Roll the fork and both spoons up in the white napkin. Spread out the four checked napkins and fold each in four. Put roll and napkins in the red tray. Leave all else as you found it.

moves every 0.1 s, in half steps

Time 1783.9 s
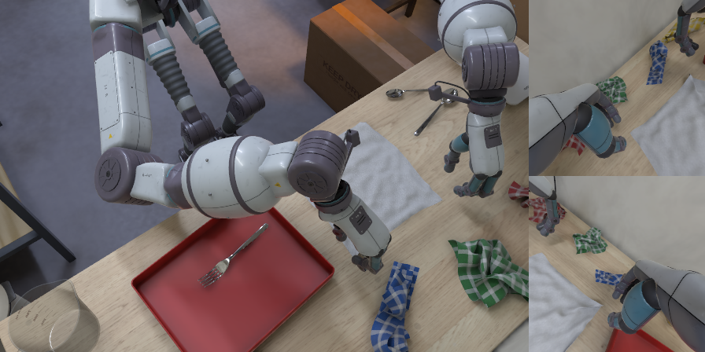C561 R539713330496600508572509431031t521533653i530584655m506584655e427713368 L600715371494600507466491594031t522468653i529416654m506417655e608685503

R456472496487502493500 L508476519489510491500e513494537
R462478496489502493500 L507482515489510491500
R470482497490500495500 L505486511491508493500
R484492500 L503494508
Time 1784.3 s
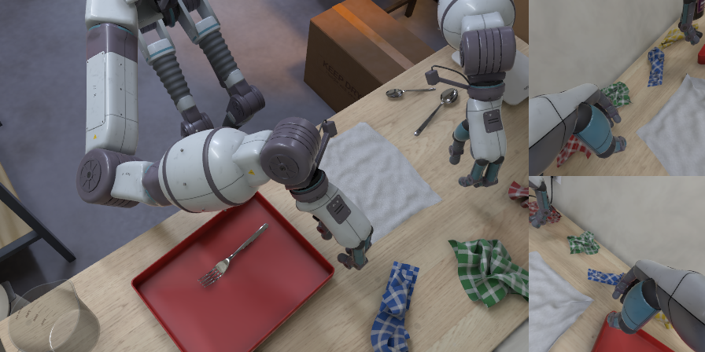C561 R532709330500600500572500431031t521532653i530584655m506584655e417714367 L601711374500600500472500596031t522468653i529416654m506417655e610685510

hold
R500502498
hold
R500500500
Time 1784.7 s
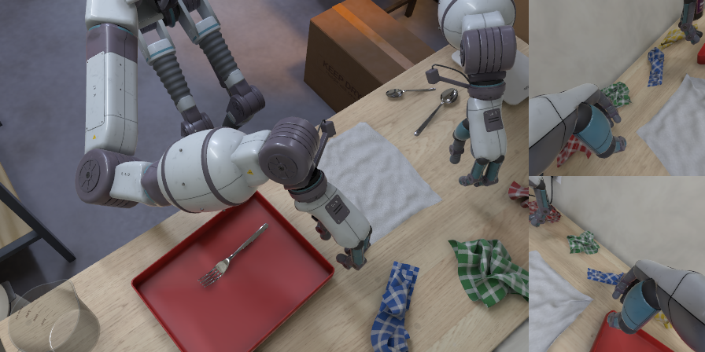C561 R532709330500600500572500431031t521532653i530584655m506584655e417714367 L601712374500600500472500596031t522468653i529416654m506417655e610685510

L500500500
R500500502
hold
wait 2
Rt500495501i499507502m500495497
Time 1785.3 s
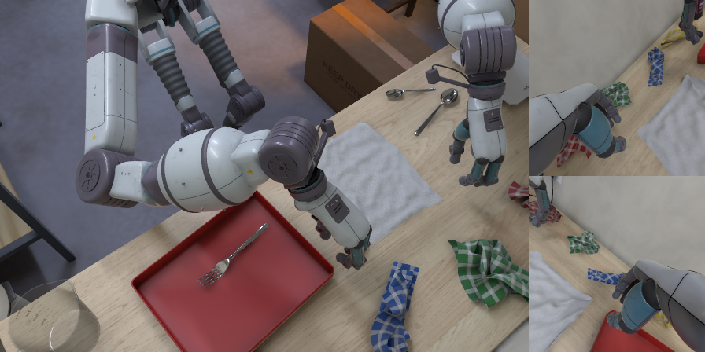C561 R532709330500600500572500431031t521532653i530584655m506583655e417714367 L601712374500600500472500596031t522468653i529416654m506417655e610685510

Rt499481503i497522503m501480483
Rt500470502i494534501m501474463
Rt500462498i493532497m502478452
Rt501472496i495523495m501490463
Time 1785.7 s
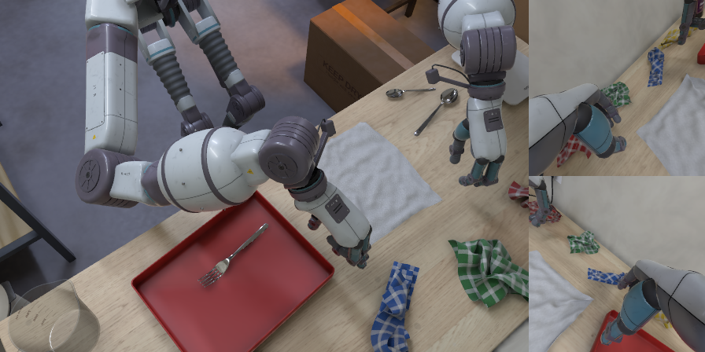C561 R532709330500600500572500431071t521496655i523620656m508554608e417714367 L601712374500600500472500596031t522468653i529416654m506417655e610685510

Rm501498481
Rt500494498m501501490
hold
Rt500501501i500498501 Lt499498500m500502500
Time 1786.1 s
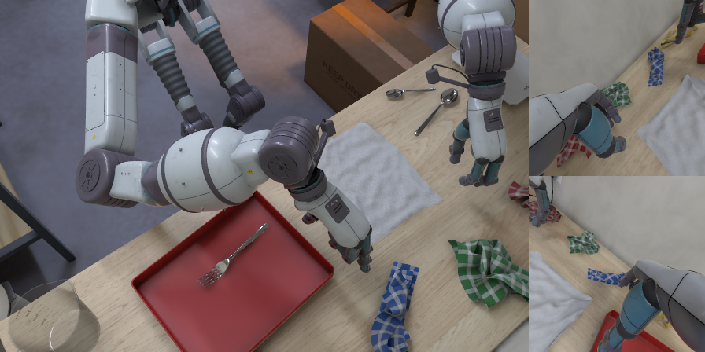C561 R532709330500600500572500431084t521486652i522628653m509554594e417714367 L601712374500600500472500596031t522468653i529416654m506417655e610685510

R494500501t500505501i500494501m500500499 L501500508500498500500i500499500m500501500
R486500503t500509501i499491501 L504500516500496500500t500494499i500502500m500502499
R480500502t500511501i499491500 L506500523500494500500t500499500i501500500m500501500
R478500504t500511501i500491500 L506502527500492500500i500499500
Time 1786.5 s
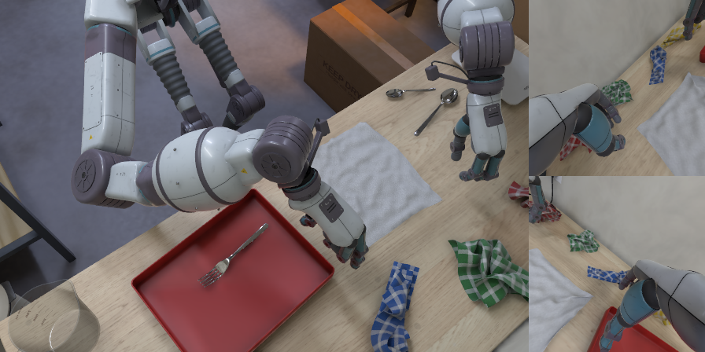C561 R529709330500600500572500431072t522494653i521618655m509554593e414714367 L602712377500600500470500595025t522464653i530417654m506419654e611685513

R474502504500502500500i500490500 L505502533500490500500t500497500i500501500m500502500
R470502503i500490500 L507504535500490500500t500501500i500500501m500499500
R468502503t500502498i500489495 L506502539500488500500t500500499i500499500m500499500
R466502503500500500500t500505499i501489490 L506504541500488500500t500502500i500502500m500499500
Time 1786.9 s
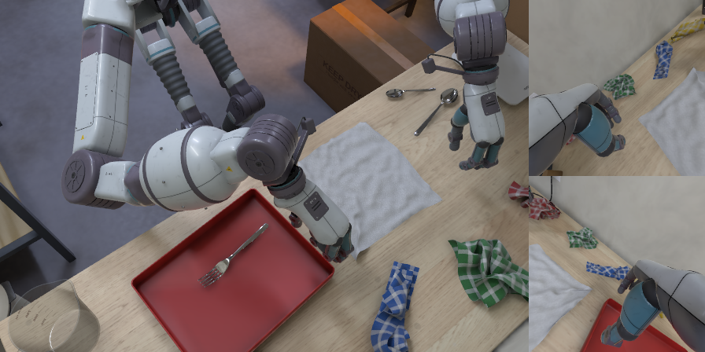C561 R522709331500600500571500430054t522503654i522602652m509554593e409715367 L604712385500600499461500592026t521464653i530416655m506418655e612686520

R464504503t499508499i502490485 L508502543500488500500
R463502505t500508498i503492486 L508504543502488500500e507494537
R462502502t500509492i502492491 L508504545502488500500e506492539
R462504502500502500500t502511485i501491497 L506506545500488500500
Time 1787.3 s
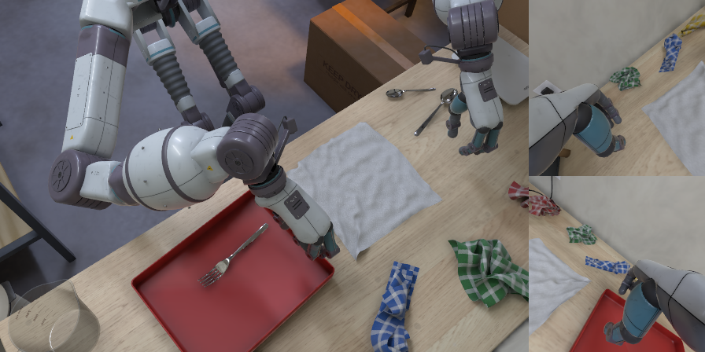C561 R514710332500600499571499430036t522515649i525590635m509554593e401717368 L605713395500600500453501588026t521465653i530419655m506419654e614685528

R462506502t502511482i501490499e457500504 L506506545500486500500
R461504504t502510488i501495500 L506506545502486500500
R462504502t501509495i501495500 L504504545502488500500
R464506503t500509499i500496500 L504506543500490500500
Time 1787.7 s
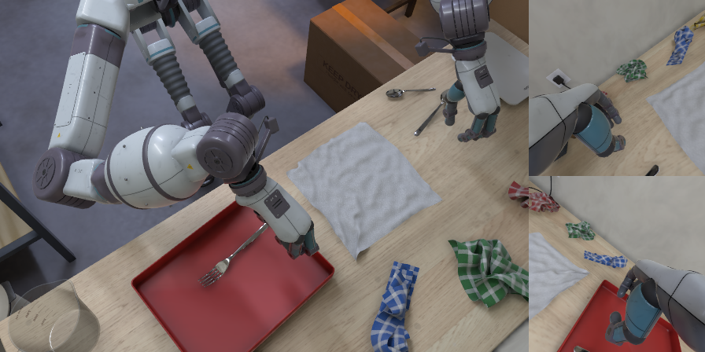C561 R506711332500600499571499429019t524529634i526581635m509554593e393717369 L606714404500600499445501584026t521465653i530419655m506419654e615685537

R464506501i500497500 L504508541500490500500
R466506501 L504508539502490500500
R466510501t500502500 L500510538502490502500
R464512501500502500500t500502500 L500512538502490500500
